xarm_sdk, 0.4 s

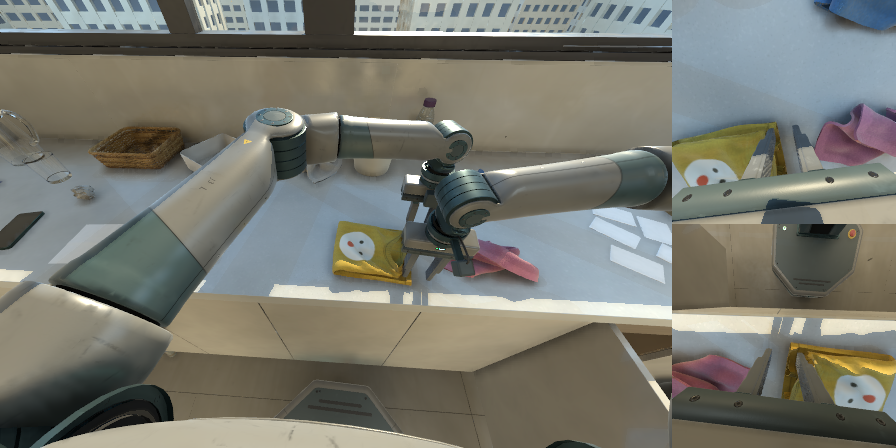R 435 -163 31, 9 0 -100, 7 100 1, 45. L 565 -174 33, -9 1 -100, -8 -100 -1, 32. Base. Head 6 47. Camera 135 6 517, 67 7 -74, 10 -99 0
right.set_servo_cartesian([434.9, -162.8, 30.9, 179.7, 5.1, 175.8])
right.set_gripper_position(298)
left.set_servo_cartesian([564.7, -173.7, 32.7, -179.6, 5.1, -4.6])
left.set_gripper_position(214)
base.move(0.0, 0.0, 0.0)
head.move(5.8, 47.5)

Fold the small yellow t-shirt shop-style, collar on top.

right.set_servo_cartesian([434.8, -159.2, 60.9, 179.8, 5.0, 175.8])
right.set_gripper_position(348)
left.set_servo_cartesian([565.1, -170.5, 61.3, -180.2, 5.1, -4.5])
left.set_gripper_position(353)
